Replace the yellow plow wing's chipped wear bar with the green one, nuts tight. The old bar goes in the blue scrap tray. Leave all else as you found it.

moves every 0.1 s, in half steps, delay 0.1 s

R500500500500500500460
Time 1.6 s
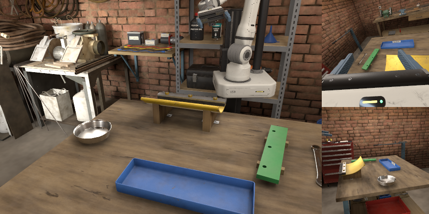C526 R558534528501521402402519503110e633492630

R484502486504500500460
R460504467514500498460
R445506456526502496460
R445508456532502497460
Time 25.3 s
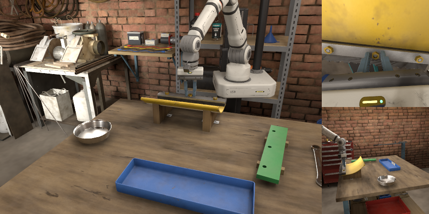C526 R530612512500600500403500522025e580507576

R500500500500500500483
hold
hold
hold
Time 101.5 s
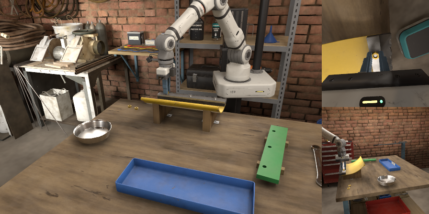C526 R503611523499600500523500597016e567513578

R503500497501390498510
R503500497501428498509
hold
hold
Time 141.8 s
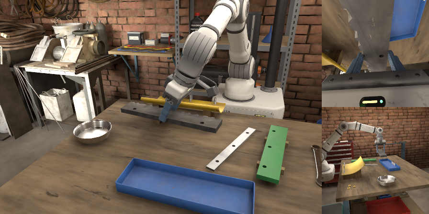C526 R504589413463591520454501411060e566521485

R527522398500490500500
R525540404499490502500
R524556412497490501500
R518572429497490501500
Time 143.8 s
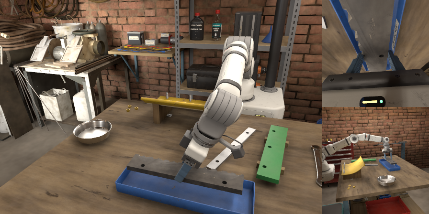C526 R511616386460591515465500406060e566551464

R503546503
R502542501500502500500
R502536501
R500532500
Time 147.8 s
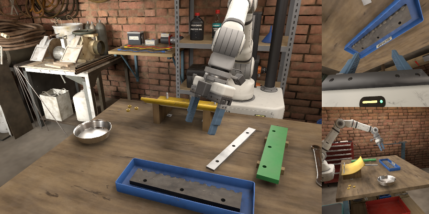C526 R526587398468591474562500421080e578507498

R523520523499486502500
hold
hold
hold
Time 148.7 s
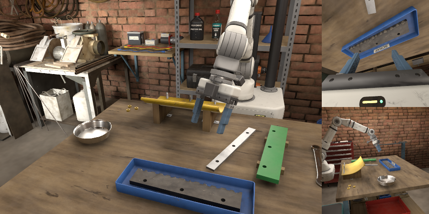C526 R530590401469591471568500427080e579505501

R500498500
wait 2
B497500504
B487500516
B474499534
R507496505 B461499554
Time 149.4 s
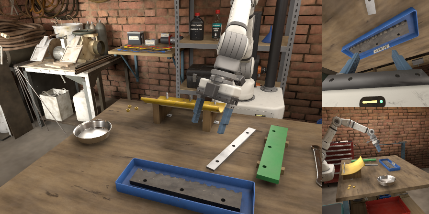C526 R533591403470591471570500428080e582506505

B452499567
R503500499500498500500 B448499580
R502498501 B449499587
R503500499 B455500587
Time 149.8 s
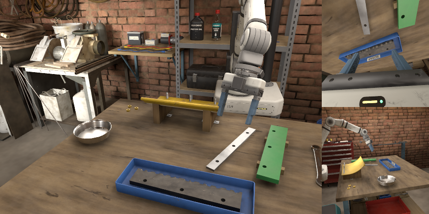C526 R558590415474591467578500438080e595505523

B465500580
B478501566
R497502497
R495502498
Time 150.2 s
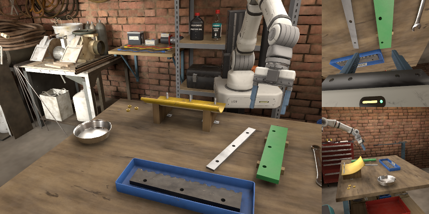C526 R585590423478591464586500449080e606505532

R495502498
hold
R498496505
hold
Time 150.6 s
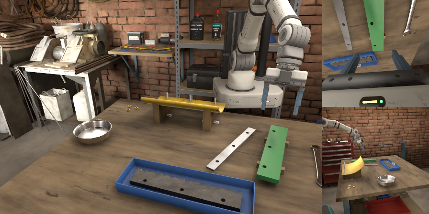C526 R589590422479591463587500452080e606505531

hold
hold
R506528501 B500500500
R511558500
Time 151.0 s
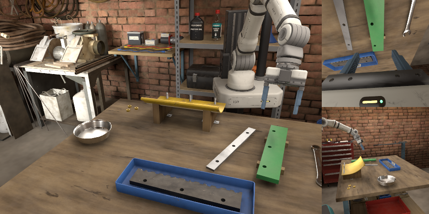C526 R589590422479591463588500452080e607506531

R510584498
R504592500500498500500
R500588500
R500576500
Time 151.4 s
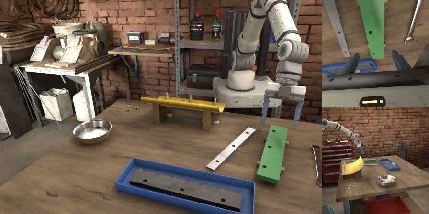C526 R591608422480591463588500452080e607510524

R500544500
hold
hold
hold
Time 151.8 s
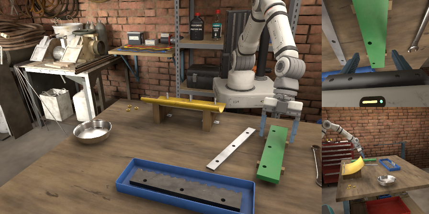C526 R591616422480591463588500452080e607512522

R503518503
R505536504
R505546504
R502538501
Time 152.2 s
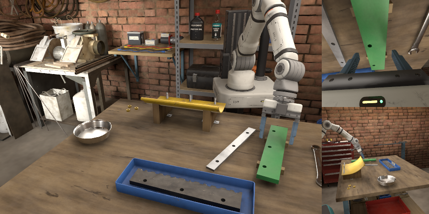C526 R591620422480591463588500452080e607514520

R500530500
R500524500
R499516502
R499506502
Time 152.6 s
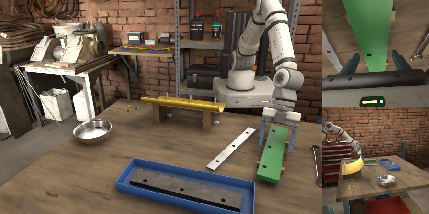C526 R591627422480591463588500452080e607516518

hold
hold
R500500500500500500464
hold
hold
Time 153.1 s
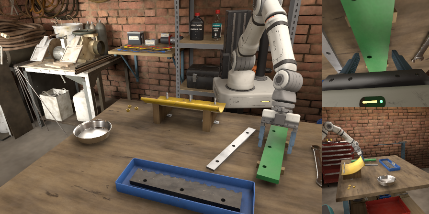C526 R591627423480591463588500452077e607516517

hold
hold
hold
hold
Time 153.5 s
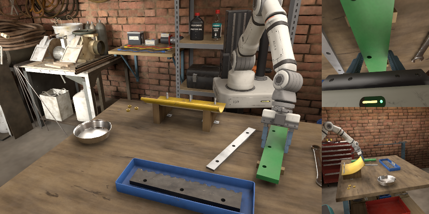C526 R591627423480591463588500452060e607516517

hold
R500476500
R500448500
R498416504500494500500
R498402510500486500500
R494396519498476499500
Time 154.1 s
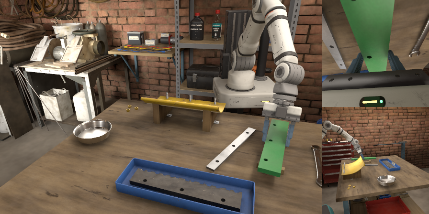C526 R591616423481591463589500455060e606510524

R491400531498466499500
R484410546500460500500
R479424558500460500500
R476442570500460500500
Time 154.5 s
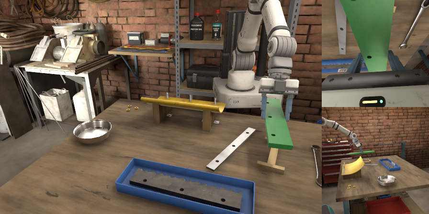C526 R589596430491591459598500478060e604501540

R471458581500458500500
R468472587500458500500
R467482590500458500500
R466492592502458501500
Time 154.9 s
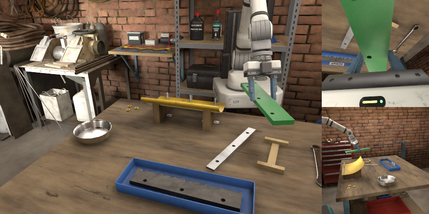C526 R583588447503590457600499507060e601495555

R466498592502458501500
R466500592500460500500
R465498594500460500500
R465498594499458502500
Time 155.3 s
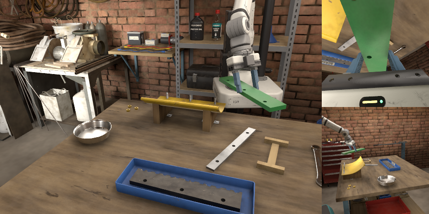C526 R576588466516590460593499535060e601492566

R463500593501458503500
R463500593502458501500
R464500596502458501500
R462500595500460500500
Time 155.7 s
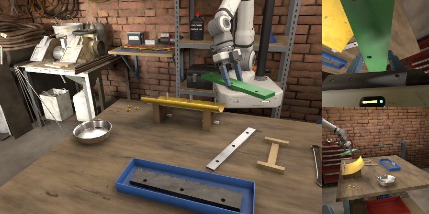C526 R568588485526590466579500562060e601491573

R464500596502460501500
R462502595502458501500
R462502595502458501500
R461506599502460501500
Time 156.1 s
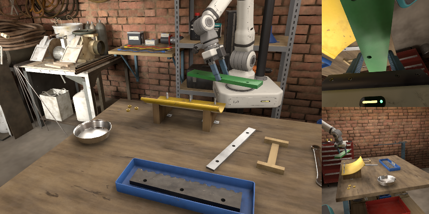C526 R561588504535590475558500582060e600491576

R461514599502464501500
R464526587502474501500
R470534568502484501500
R483524538
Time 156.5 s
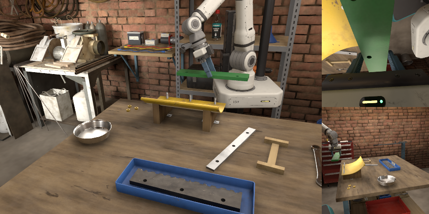C526 R554592523539590483539501592060e597491577

R494510515
hold
hold
R476498490
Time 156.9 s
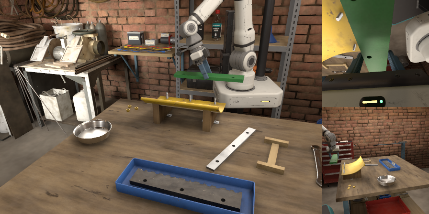C526 R552594526539591484537500593060e597491577

R455498478
R442500472
R446500474
R450502476
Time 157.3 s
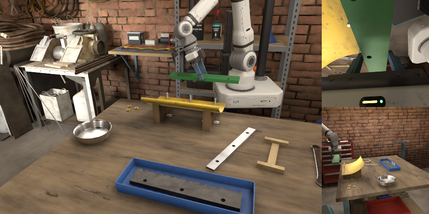C526 R544594522540591485537500593060e588493572

R454508475
R460518478
R466524483
R474530489
